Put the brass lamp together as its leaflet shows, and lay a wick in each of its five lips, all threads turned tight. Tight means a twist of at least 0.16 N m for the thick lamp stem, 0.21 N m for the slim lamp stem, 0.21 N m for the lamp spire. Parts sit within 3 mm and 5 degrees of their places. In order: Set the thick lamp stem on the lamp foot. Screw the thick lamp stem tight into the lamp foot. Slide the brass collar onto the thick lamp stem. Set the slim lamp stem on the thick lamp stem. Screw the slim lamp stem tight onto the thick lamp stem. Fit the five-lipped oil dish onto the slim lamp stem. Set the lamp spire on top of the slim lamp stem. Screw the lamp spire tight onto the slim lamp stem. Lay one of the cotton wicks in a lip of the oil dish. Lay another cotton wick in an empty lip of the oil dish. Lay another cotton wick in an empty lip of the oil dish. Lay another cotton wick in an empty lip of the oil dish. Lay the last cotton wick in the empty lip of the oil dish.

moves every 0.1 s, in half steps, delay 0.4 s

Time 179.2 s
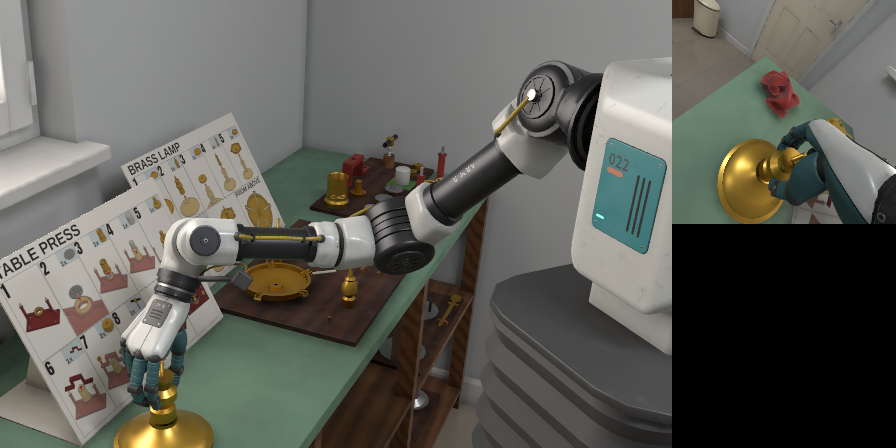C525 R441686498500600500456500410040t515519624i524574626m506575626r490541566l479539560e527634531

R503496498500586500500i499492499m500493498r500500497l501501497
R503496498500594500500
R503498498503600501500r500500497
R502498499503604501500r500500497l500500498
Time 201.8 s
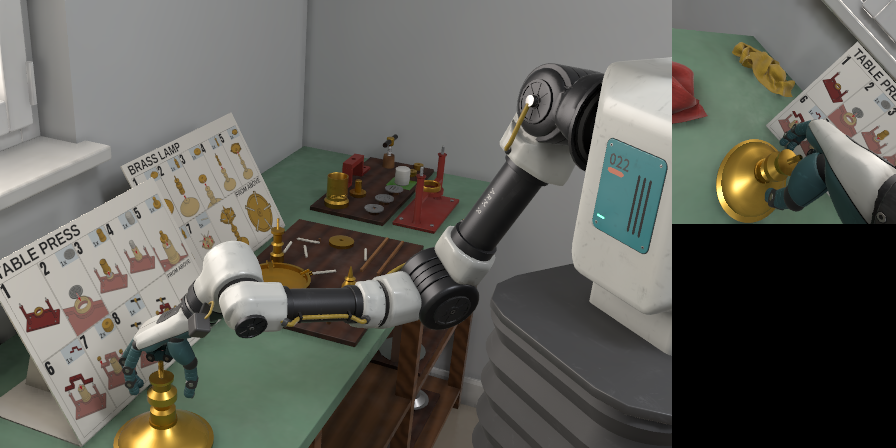C525 R441683497501600500401501513065t515507624i524587626m506586625r490540565l478539560e542647515

R528516583500520500500
R530536591500520500500
R529540589501520502500
R530540591501522502500
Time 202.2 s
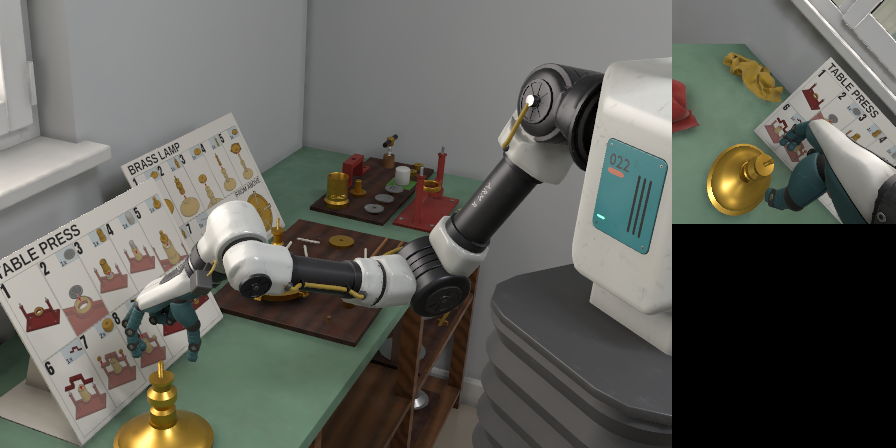C525 R442669502500600500401500517065t515507624i524587626m506586625r490540566l478539560e540645522

R529540589500522500500
R529540589500522500500
R530540591500522500500
R528536583500520500500
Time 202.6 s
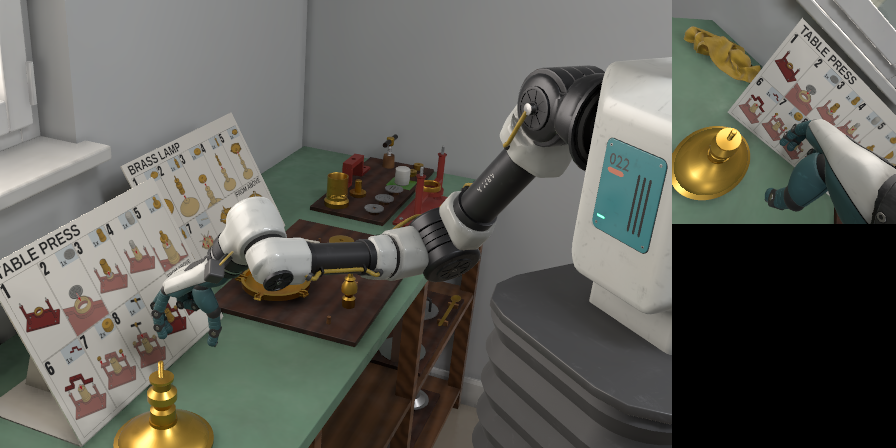C525 R448676521500600500405500531065t515507624i524587626m506586625r490540566l478539560e547640541

R523532574502518499500
R521526562503516501500
R515518547501512502500
R510512526500508500500
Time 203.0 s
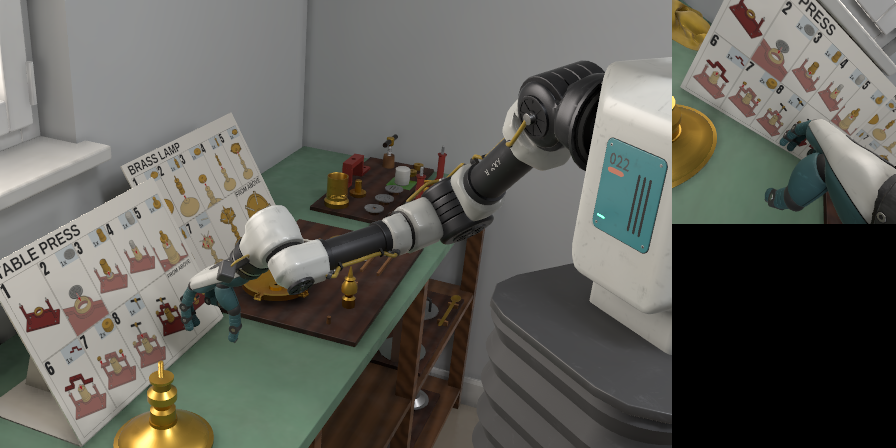C525 R454685541500600500412500547065t515507624i524587626m506586625r490540566l478539560e553630557

hold
hold
R499496498
hold
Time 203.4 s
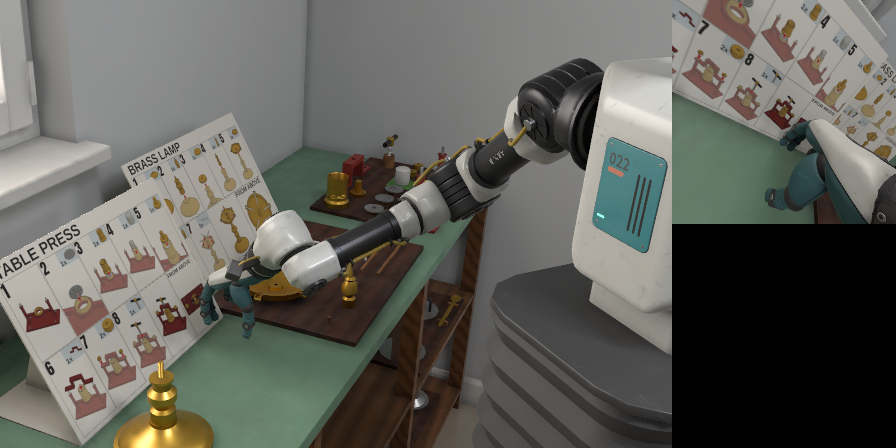C525 R459691555499600500418499557065t515507624i524587626m506586625r490540566l478539560e556624563

B499498498
B496492495
B493486490
B490480486
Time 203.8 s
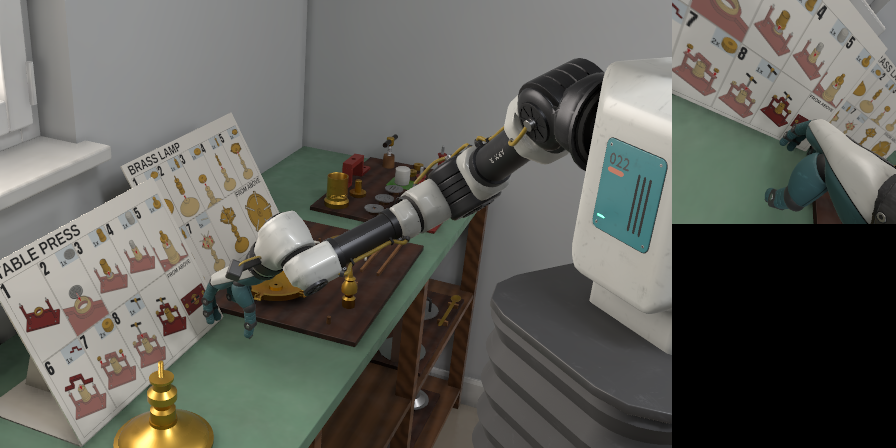C525 R459692556500600500418500558065t515507624i524587626m506586625r490540566l478539560e556624563

B487475482
B485471479
B483469478
B483468477
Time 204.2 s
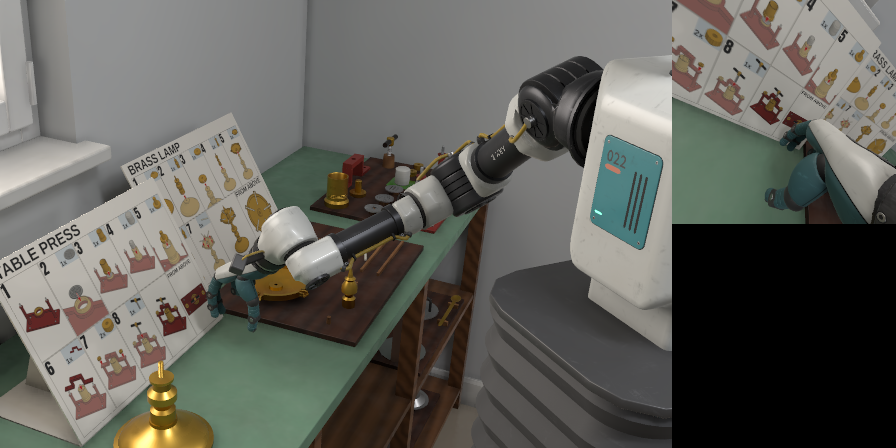C525 R461692563500600500420499560065t515507624i524587626m506586625r490540566l478539560e557624567

B483468477
B484469478
B486472480
B488477483
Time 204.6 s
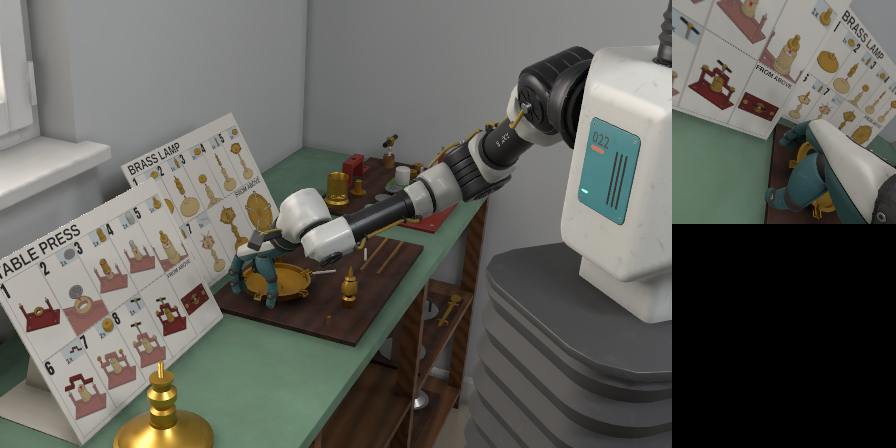C525 R467693584500600500423500564065t515507624i524587626m506586625r490540566l478539560e564624583

B490482487
B493487491
B497494495
hold
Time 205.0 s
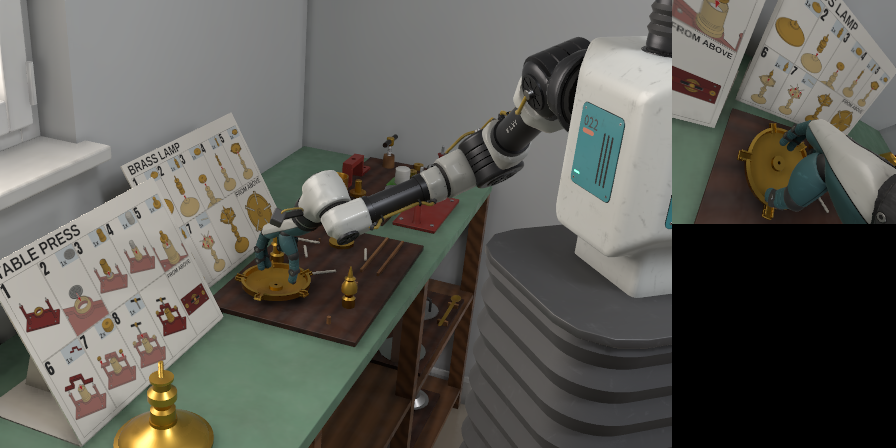C525 R477692610500600500428500570065t515507624i524587626m506586625r490540566l478539560e573624601

hold
hold
hold
hold
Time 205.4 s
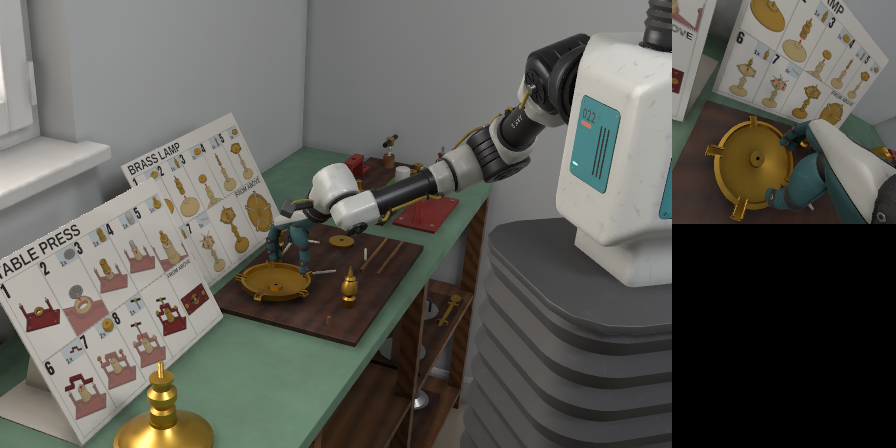C525 R481692618499600500430500571065t515507624i524587626m506586625r490540566l478539560e578624608

hold
hold
hold
hold
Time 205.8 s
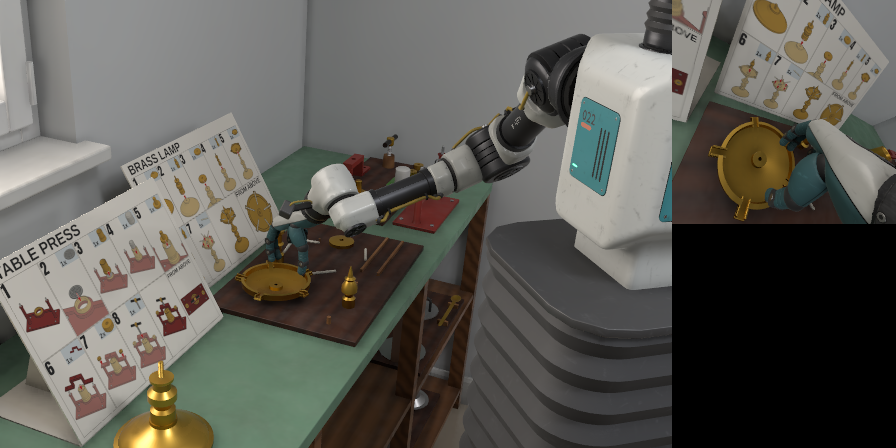C525 R481692617500600500430500571065t515507624i524587626m506586625r490540566l478539560e578624608

hold
R508498514500504500500
R519498533500508500500
R527496549500514500500
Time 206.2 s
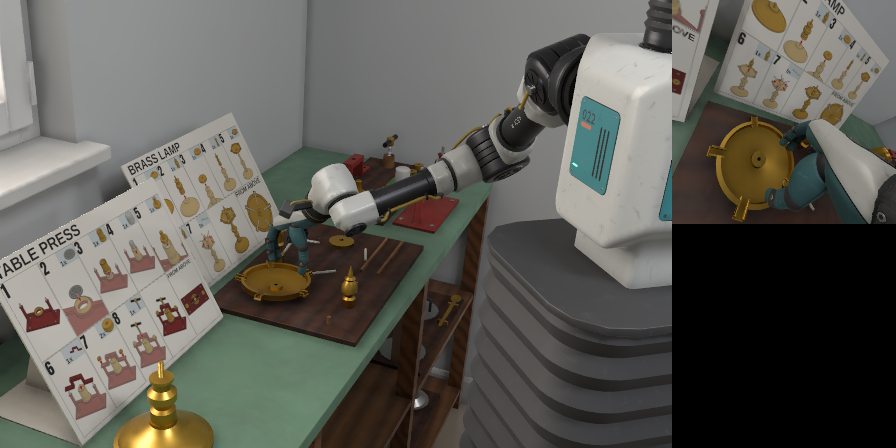C525 R481692617500600500430500571065t515507624i524587626m506586625r490540566l478539560e578624608

R533496562500516500500
R539496574500518500500
R543496581500522500500
R544496583502522499500
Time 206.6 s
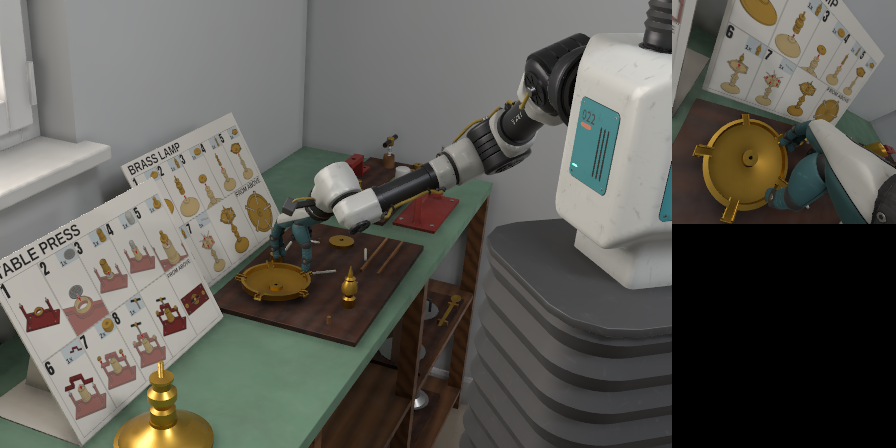C525 R483692622500600500433500574065t515507624i524587626m506586625r490540566l478539560e578621610

R543496581502522499500
R544498583502522499500
R543502581501522502500
R543512577501520502500
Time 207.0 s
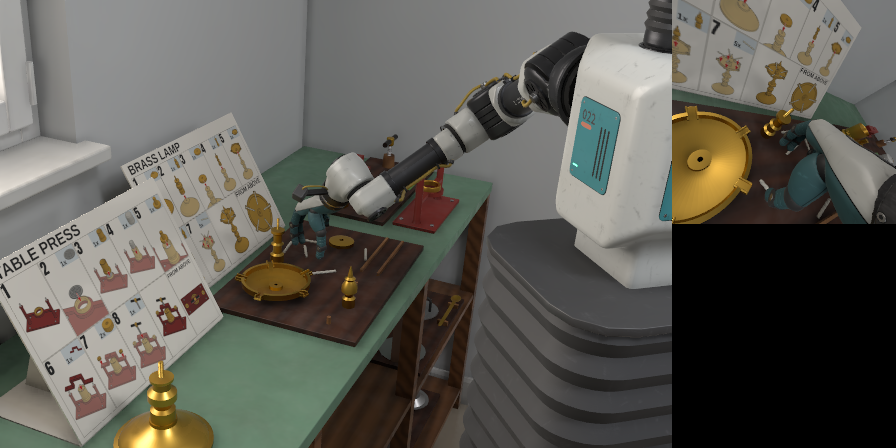C525 R492692639499600500445500583065t515507624i524587626m506586625r490540566l478539560e578606619

R540520571502520499500
R535522558502516499500
R528518546502512499500
R519512530502508499500
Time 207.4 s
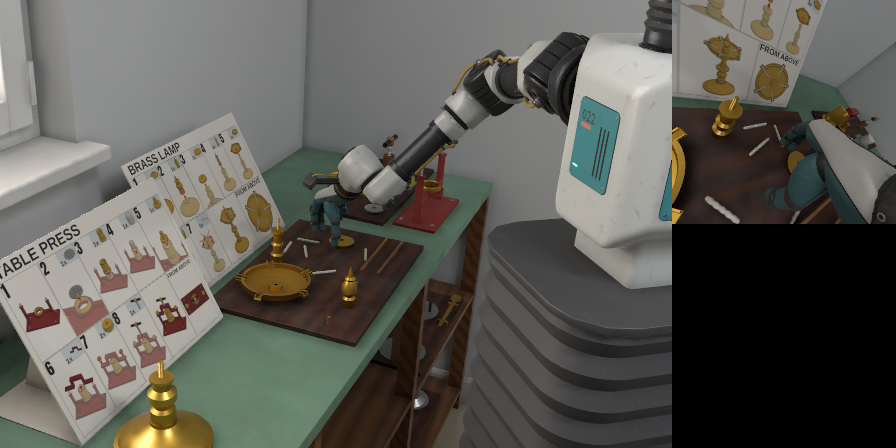C525 R501694657499600501459499591065t515507624i524587626m506586625r490540566l478539560e576596623

R513506518500506500500
R507500508
hold
hold
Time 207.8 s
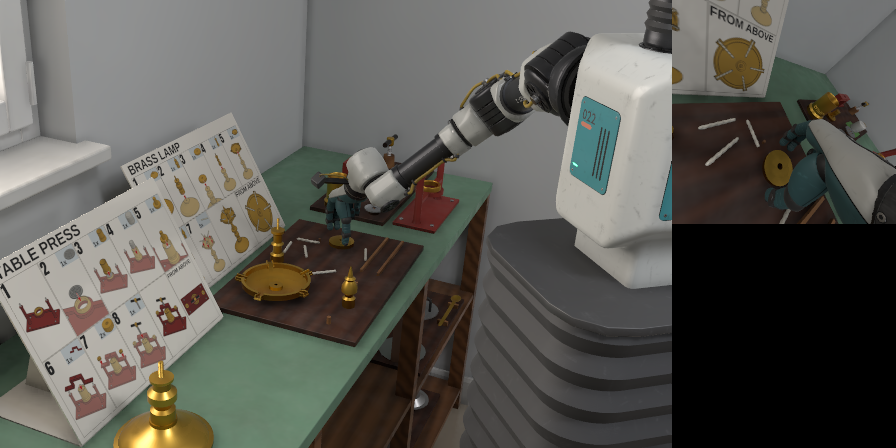C525 R508699670500600501469499595065t515507624i524587626m506586625r490540566l478539560e579604620

hold
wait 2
R499494494
hold
hold
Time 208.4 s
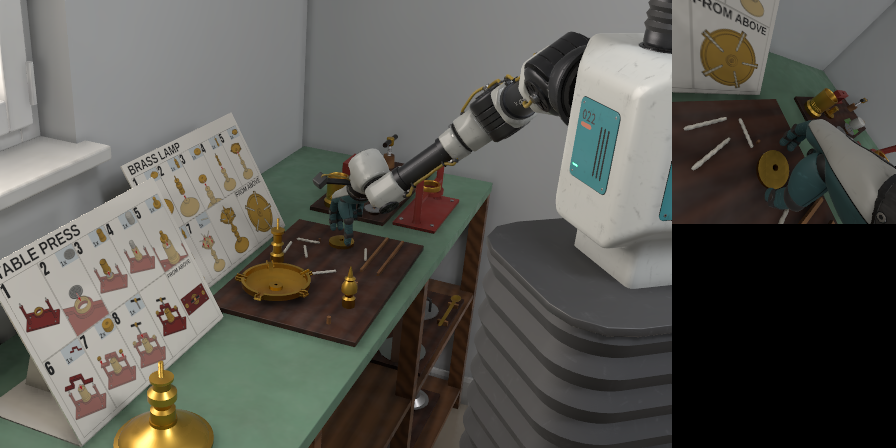C525 R509700672500600501470499596065t515507624i524587626m506586625r490540566l478539560e580607619

hold
R501504497
R501512497
R500510496
R500504496
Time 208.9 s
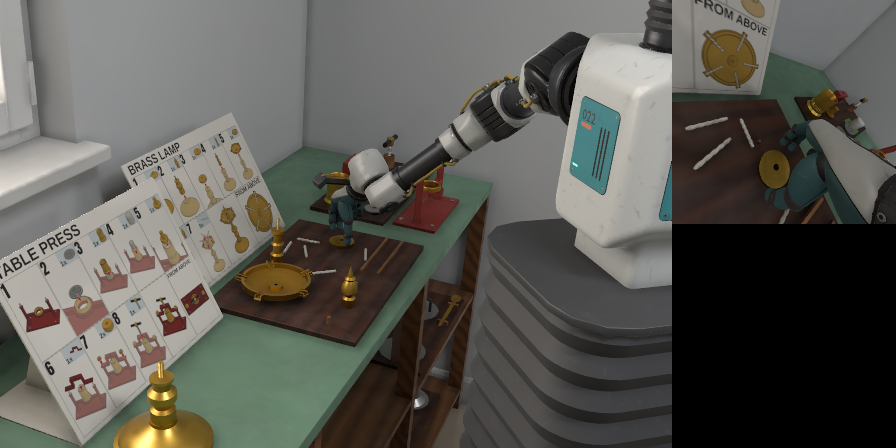C525 R509700672500600501470499596065t515507624i524587626m506586625r490540566l478539560e580607619

hold
hold
hold
R501498497
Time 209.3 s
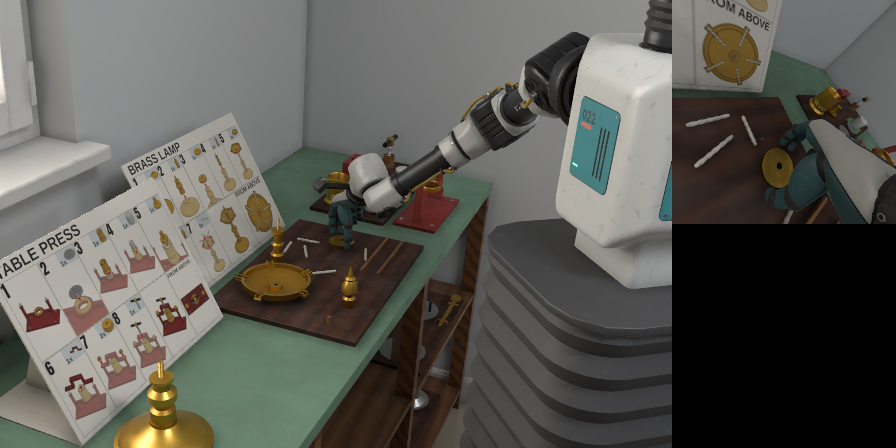C525 R509702671500600501470499596065t515507624i524587626m506586625r490540566l478539560e580611617

R501502497
R500504496
R500504496502502499500
R501502497
R501496497500500500500t501501500
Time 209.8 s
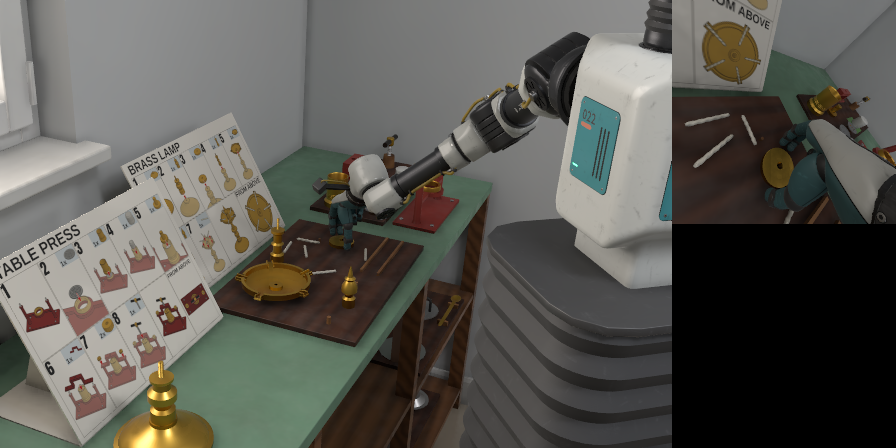C525 R509703672500600501471499596065t515507624i524587626m506586625r490540566l478539560e580612616

hold
R501496497
hold
hold
